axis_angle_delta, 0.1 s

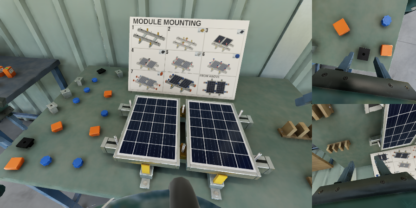R 438 -351 261, 51 0 -86, -2 100 -1, 60. L 342 570 65, -1 -29 -96, -100 1 1, 60. Base. Head 8 43. Camera 111 12 508, 72 11 -68, 15 -99 0

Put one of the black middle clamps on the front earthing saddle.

right position: 0.0 0.0 0.0
left position: -0.1 -0.3 -2.8; rotation: 0.02 -0.63 0.78 0.3
base: 0.0 0.0 0.0
